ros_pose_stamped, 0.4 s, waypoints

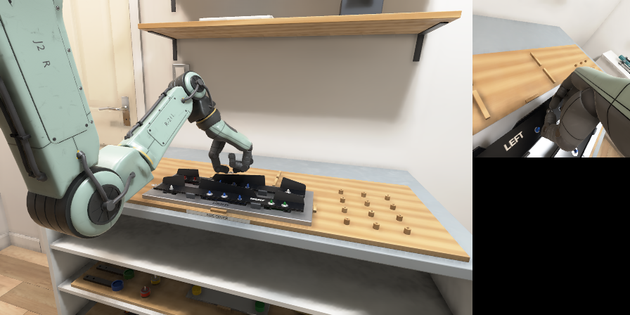R 562 48 63, 5 9 -99, 72 -69 -2, 1, tips 22 40 128, 24 69 130, 8 52 84, -13 49 75. Base. Camera -8 -375 312, 78 56 -27, 59 -81 3
pose: {position: {x: 0.5624, y: 0.0479, z: 0.0628}, orientation: {x: -0.918, y: -0.392, z: -0.041, w: 0.031}}
gripper: {position: 0.0011}
thumb: {thumb_x: 0.0223, thumb_y: 0.0403, thumb_z: 0.1283}
index: {index_x: 0.0244, index_y: 0.0690, index_z: 0.1301}
middle: {middle_x: 0.0084, middle_y: 0.0522, middle_z: 0.0844}
ring: {ring_x: -0.0133, ring_y: 0.0493, ring_z: 0.0747}
base: {forward: 0.0000, left: 0.0000, turn_left: 0.000}

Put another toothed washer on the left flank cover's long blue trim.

pose: {position: {x: 0.5483, y: -0.0124, z: 0.0621}, orientation: {x: -0.919, y: -0.392, z: -0.037, w: 0.028}}
gripper: {position: 0.0003}
thumb: {thumb_x: 0.0224, thumb_y: 0.0413, thumb_z: 0.1284}
index: {index_x: 0.0244, index_y: 0.0671, index_z: 0.1304}
middle: {middle_x: 0.0083, middle_y: 0.0521, middle_z: 0.0847}
ring: {ring_x: -0.0133, ring_y: 0.0493, ring_z: 0.0755}
